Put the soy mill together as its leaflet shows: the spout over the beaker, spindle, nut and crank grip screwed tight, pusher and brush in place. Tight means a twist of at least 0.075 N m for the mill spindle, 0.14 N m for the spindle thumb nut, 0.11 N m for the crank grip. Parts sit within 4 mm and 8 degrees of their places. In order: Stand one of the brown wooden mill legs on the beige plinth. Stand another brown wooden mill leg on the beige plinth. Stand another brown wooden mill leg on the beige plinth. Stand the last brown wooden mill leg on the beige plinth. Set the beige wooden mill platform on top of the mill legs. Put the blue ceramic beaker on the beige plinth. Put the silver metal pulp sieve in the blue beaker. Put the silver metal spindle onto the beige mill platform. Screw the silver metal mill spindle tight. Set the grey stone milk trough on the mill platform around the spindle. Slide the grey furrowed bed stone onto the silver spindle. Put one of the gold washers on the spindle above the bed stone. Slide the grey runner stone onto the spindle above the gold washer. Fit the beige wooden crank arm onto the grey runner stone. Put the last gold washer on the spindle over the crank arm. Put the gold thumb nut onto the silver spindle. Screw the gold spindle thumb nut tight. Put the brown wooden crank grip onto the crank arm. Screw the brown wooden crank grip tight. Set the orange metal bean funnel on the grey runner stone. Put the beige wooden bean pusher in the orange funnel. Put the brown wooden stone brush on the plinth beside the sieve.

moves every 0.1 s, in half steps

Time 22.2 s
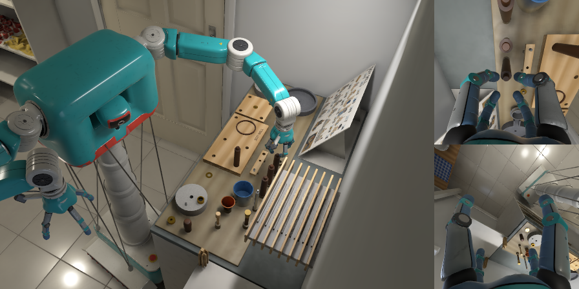C549 R404729382499600501561500580126t500427623i572500623m500572623r428500623e336694369 L561779484500600500405500469037t500525623i525500623m500475623r475500623e522716544

L499512502498500499500
L500530500
L500542500
L500544500t500497500i497500500m500503500r503500500
L497538501t500496500i496500500m500504500r504500500
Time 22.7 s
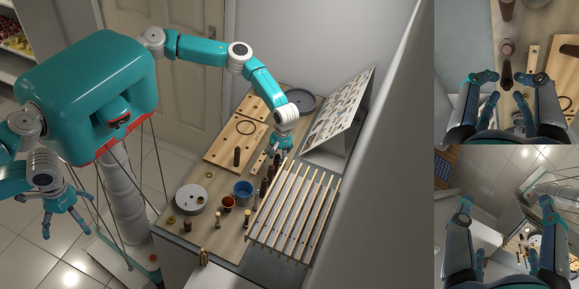C549 R404729382499600501561500580126t500427623i572500623m500572623r428500623e336694369 L561788484500600500405500469037t500525623i525500623m500475623r475500623e522720543

L497530501
L499516502t500496500i496500500m500504500r504500500
Lt500496500i496500500m500504500r504500500
Li496500500m500504500r504500500
Lt500496500i496500500m500504500r504500500
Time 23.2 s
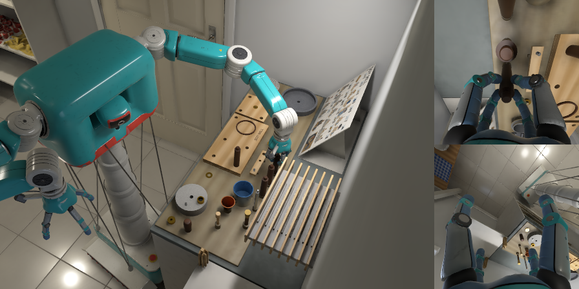C549 R404729382499600501561500580126t500427623i572500623m500572623r428500623e336694369 L561792484500600500405500469025t500518623i519500623m500481623r481500623e521722542

Lt500496500i496500500m500504500r504500500
Li496500500m500505500r505500500
Lt500498499i495500498m500505498r505500498
Lt500492496i486500493m500514493r514500493
L499494502t500485492i478500487m500522487r521500487
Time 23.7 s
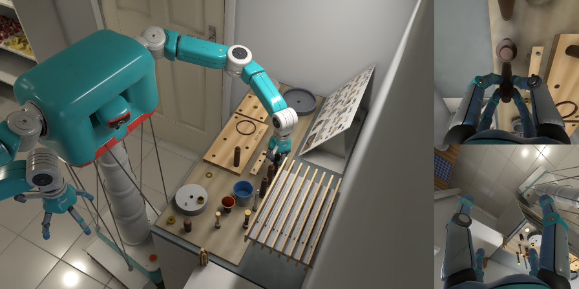C549 R404729382499600501561500580126t500427623i572500623m500572623r428500623e336694369 L561792484500600500405500469020t500517623i517500623m500483623r483500623e521722542

L499480502t500484491i477500486m500523486r523500486
L497462501
L487450508
L476448518
L458458534
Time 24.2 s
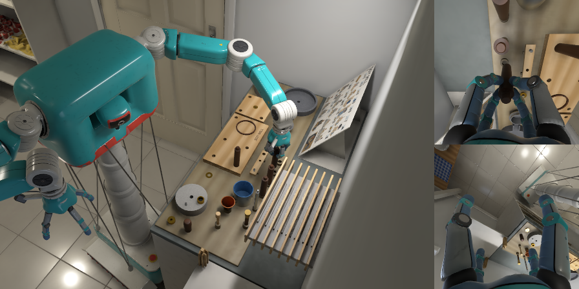C549 R404729382499600501561500580126t500427623i572500623m500572623r428500623e336694369 L559783486500600500405500469018t500515622i516500622m500484623r484500622e522717547

L440470546
L427482555
L419490556
L413494550
L407494541
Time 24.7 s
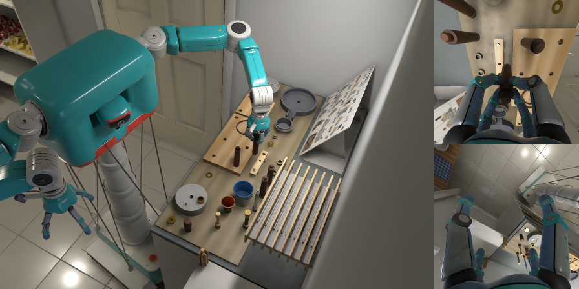C549 R404729382499600501561500580126t500427623i572500623m500572623r428500623e336694369 L539779499501600499405501469018t500515622i516500622m500484623r484500622e521712568

L403494529
L401496518e494488523
L400498505e501494506
L401500496e504502491
L410508495
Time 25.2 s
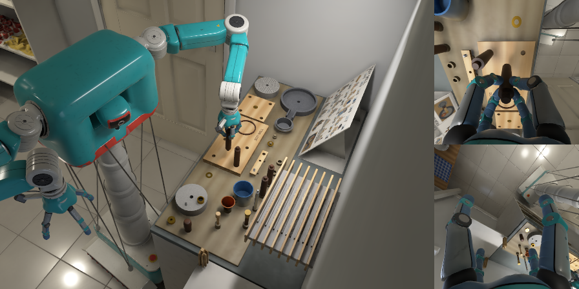C549 R404729382499600501561500580126t500427623i572500623m500572623r428500623e336694369 L512779503501600500405501469018t500515622i516500622m500484623r484500622e520710573

L422516494
L447524496
L472528498
L490518501
hold
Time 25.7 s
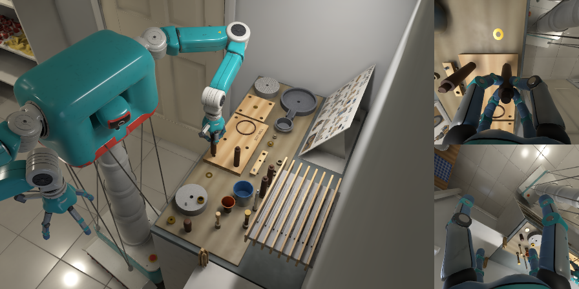C549 R404729382499600501561500580126t500427623i572500623m500572623r428500623e336694369 L500785502501600500405501469018t500515622i516500622m500484623r484500622e521715569

hold
hold
L499498502
L499502502
L499504502
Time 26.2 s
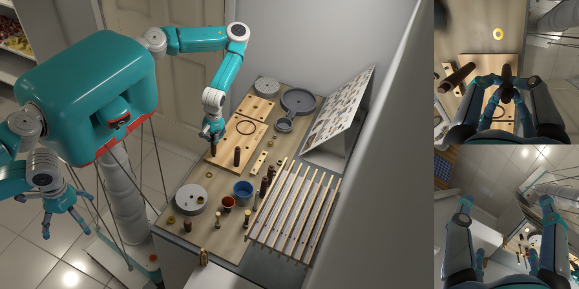C549 R404729382499600501561500580126t500427623i572500623m500572623r428500623e336694369 L500785502501600500405500469018t500515622i516500622m500484623r484500622e521715569

L499504502
L499504502
L499506502
L499508502
L499508502
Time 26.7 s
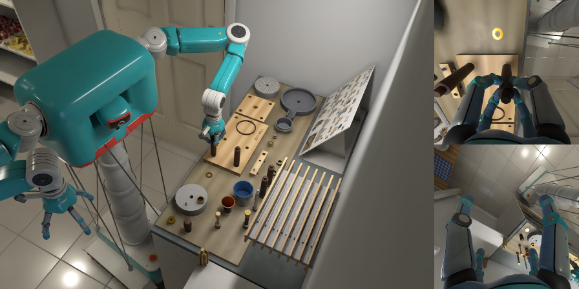C549 R404729382499600501561500580126t500427623i572500623m500572623r428500623e336694369 L500788502501600500405500469018t500515622i516500622m500484623r484500622e521717569

L499506502
L499506502
L500508500
L498508499
L497504501
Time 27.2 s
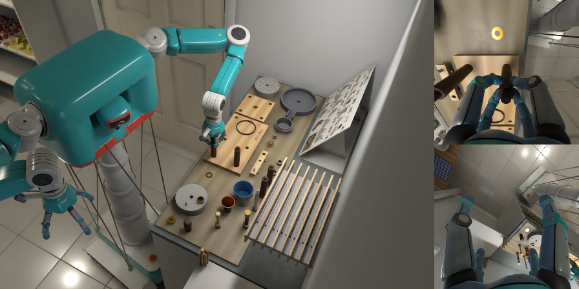C549 R404729382499600501561500580126t500427623i572500623m500572623r428500623e336694369 L500790502501600500405501469018t500515622i516500622m500484623r484500622e521718569

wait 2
Lt500489494i483500491m501518490r516500491
Lt500496498i494500497m500506497r506500497
Lt500501500i501500500m500499500r499500500
Lt500502500i502500500m500498500r498500500
Lt500503500i503500500m500497500r497500500
Lt500504500i504500500m500496500r496500500
Lt500507500i507500500m500493500r493500500
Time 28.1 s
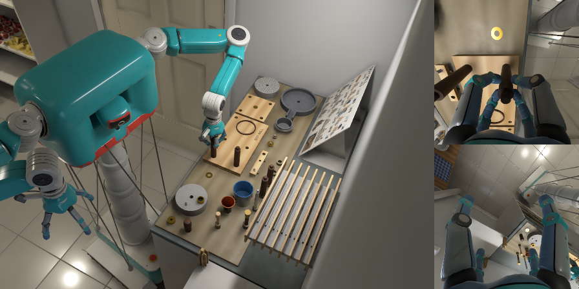C549 R404729382499600501561500580126t500427623i572500623m500572623r428500623e336694369 L500791502501600500405500469027t500520623i520500623m500479623r480500623e521718569

hold
L500496500m500496500
Lt500502500
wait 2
L499494502
L499480502r499500500
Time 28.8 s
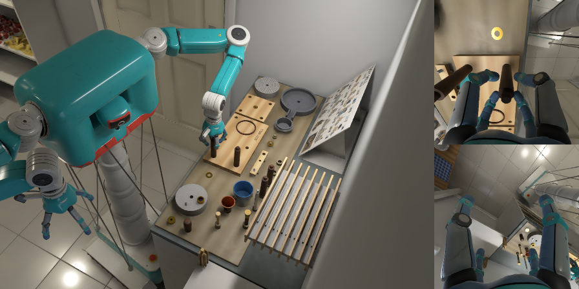C549 R404729382499600501561500580126t500427623i572500623m500572623r428500623e336694369 L500790502501600500405500469038t500525623i525500623m500474623r475500623e521718569

L499460502
L500442500
L505434496
L521442487
L542456477
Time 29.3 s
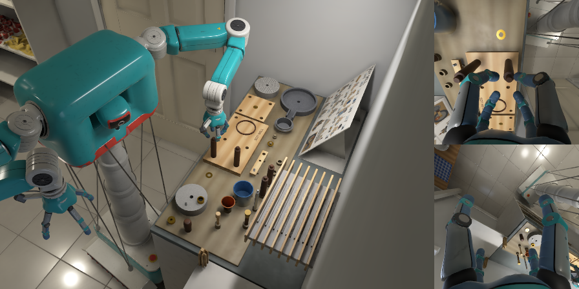C549 R404728382499600501561500580126t500427623i572500623m500572623r428500623e336694369 L502776501501600500405501470038t500525623i525500623m500474623r474500623e521711569

L562470465
L579480454
L587488450
L587494450
L587498450e506500448
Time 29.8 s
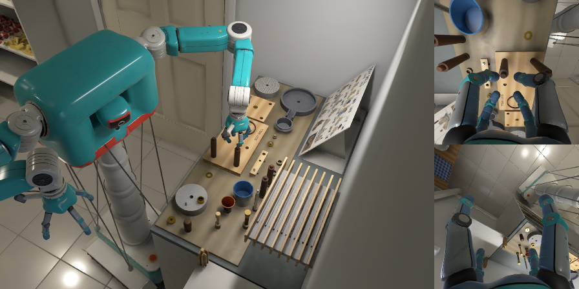C549 R404729382499600501561500579126t500427623i572500623m500572623r428500623e336694369 L523772489500600500405500469038t500525623i525500623m500474623r474500623e522710560

L587498450e504500440
L587500450e501512438
L586504452e499516430
L581512455
L567520461
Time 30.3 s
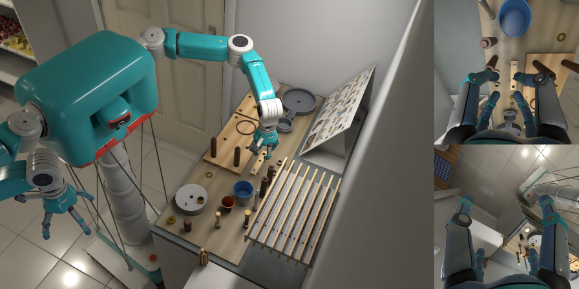C549 R404729382499600501561500580126t500427623i572500623m500572623r428500623e336695369 L547774475499600500405499470038t500525623i525500623m500474623r474500623e522713542

L547524474
L525528488
L509518497
hold
hold
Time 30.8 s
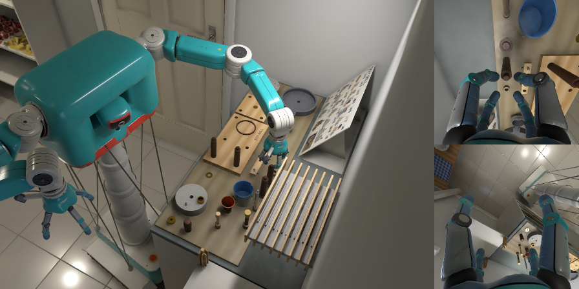C549 R404729382499600501561500580126t500427623i572500623m500572623r428500623e336694369 L554779471500600500405500470038t500525623i525500623m500474623r474500623e521716534

hold
L500512500
L498530499
L498542499
L498544499t500497500i497500500m500504500r503500500
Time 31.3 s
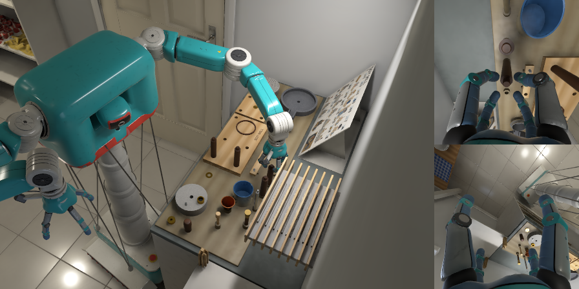C549 R404729382499600501561500580126t500427623i572500623m500572623r428500623e336694369 L554785470500600500405500469038t500525623i525500623m500474623r474500623e520720533

L498538499i496500500r504500500
L499530502t500496500m500504500
L499516502t500496500i496500500m500505500r504500500
Li496500500r504500500
Lt500496500i496500500m500505500r504500500
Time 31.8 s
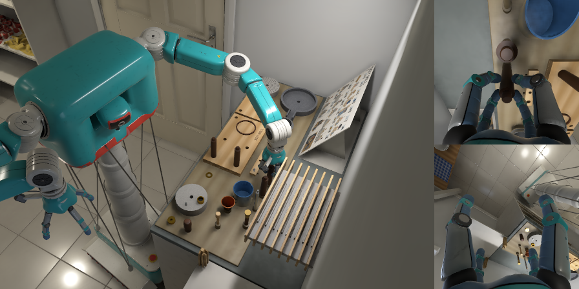C549 R404729382499600501561500580126t500427623i572500623m500572623r428500623e336694369 L554793470500600500405500469027t500520623i521500623m500480623r479500623e519723532

Lt500496500i496500500m500505500r504500500
Li496500500m500505500r504500500
Lt500501500i496500500m500501500r504500500
Lt500499500i499500500m500502499r501500500
Lt500493497i491500496m500511495r509500496
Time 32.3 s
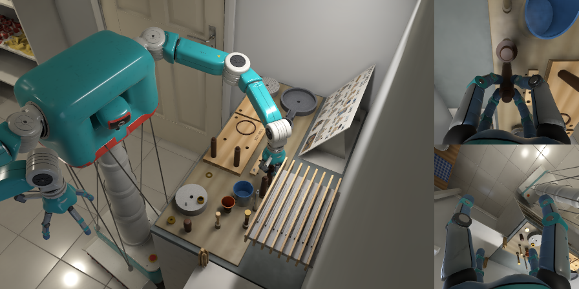C549 R404729382499600501561500580126t500427623i572500623m500572623r428500623e336694369 L554792470500600500405500469023t500519623i517500624m500483624r482500624e519723532

L499494502t500487494i482500490m500520489r518500490
L499478502t500483491i476500485m500525485r524500485
L498458503i478500486r523500486
L491452513i479500487m500523486
L485454526r522500487
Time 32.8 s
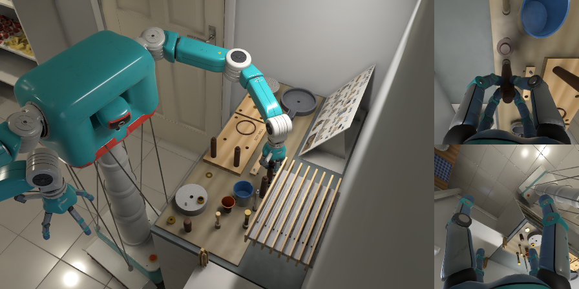C549 R404729382499600501561500580126t500427623i572500623m500572623r428500623e336694369 L554786471500600500405500469018t500517623i515500622m500485622r484500622e521720535

L478462548
L470470566
L463478584
L456484594502500501500
L453492599
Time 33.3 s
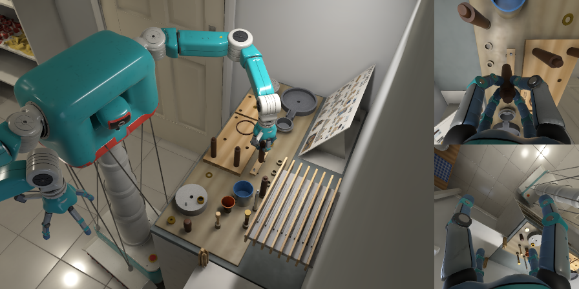C549 R404729382499600501561500580126t500427623i572500623m500572623r428500623e336694369 L545779490501600500405501469018t500517623i515500622m500485622r484500622e523713558

L454498597
L460508589
L466516576
L476524549
L488528525
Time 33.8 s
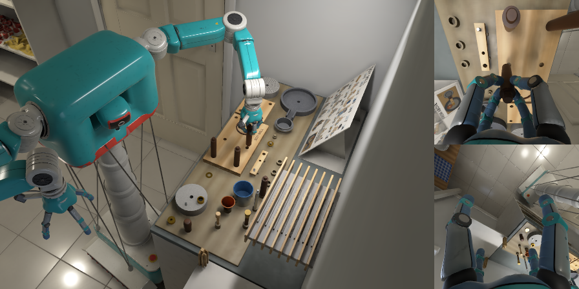C549 R404728382499600501561500580126t500427623i572500623m500572623r428500623e336694369 L535782512501600500405501470018t500517623i515500622m500485622r484500622e518710579

L495518511
hold
hold
Lt500484491i480500489m499522487
hold
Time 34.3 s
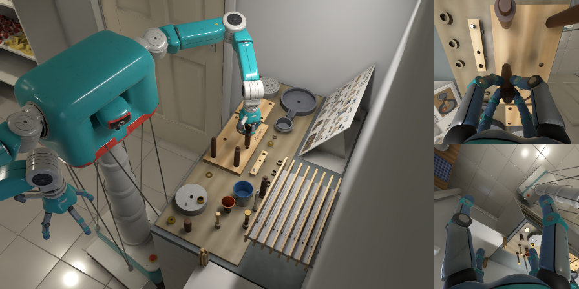C549 R404729382499600501561500580126t500427623i572500623m500572623r428500623e336694369 L535785513500600500405500470018t500517623i515500622m500485623r484500622e518711580

L500500500
L502504501501500503500
L502506501
L502504501501498503500
L500506500
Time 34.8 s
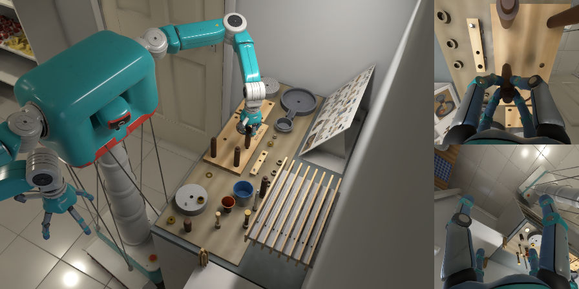C549 R404729382499600501561500580126t500427623i572500623m500572623r428500623e336694369 L535786513498600501405499469018t500517622i515500622m500485623r484500622e518712579

L499506502
L499506502
L499506502
L497508501
L498508499
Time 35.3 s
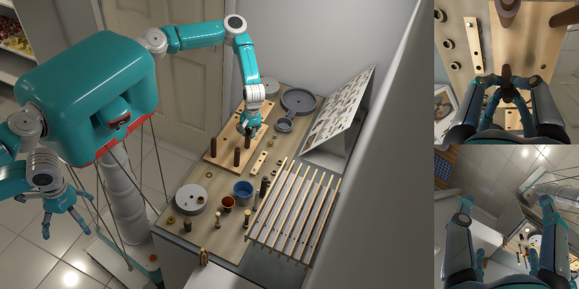C549 R404729382499600501561500580126t500427623i572500623m500572623r428500623e336694369 L535789513498600501405499469018t500517622i515500622m500485623r484500622e518713579

L500506500
L499504502
L499502502
hold
hold
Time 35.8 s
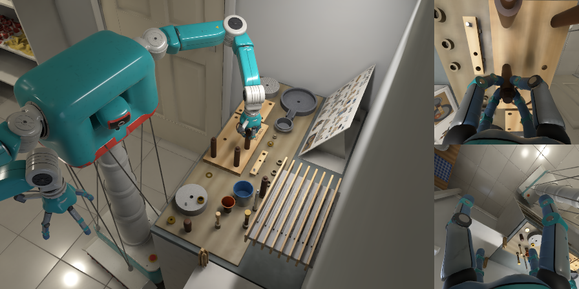C549 R404729382499600501561500580126t500427623i572500623m500572623r428500623e336694369 L535790513498600501405499469018t500517622i515500622m500485622r484500622e518714579

Lt500487493i485501492m499517491r517501491
Lt500496498i495500498m500506498r506500498
Lt500501500i501500500m500499500r499500500
Lt500502500i502500500m500498500r498500500
Lt500503500i503500500m500497500r497500500
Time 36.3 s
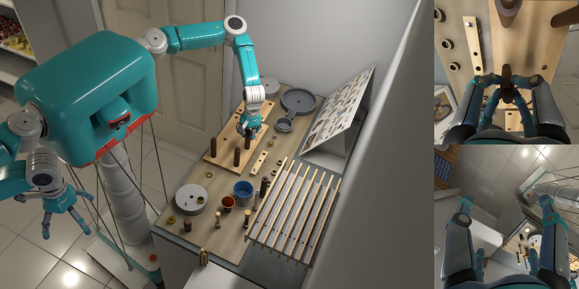C549 R404729382499600501561500580126t500427623i572500623m500572623r428500623e336694369 L535790513498600501405499469023t500519623i517500622m500483623r481500623e518714579

Lt500504500i504500500m500496500r496500500
Lt500507500i508500500m500492500r493500500
Lt500505500
Lr496500500
hold
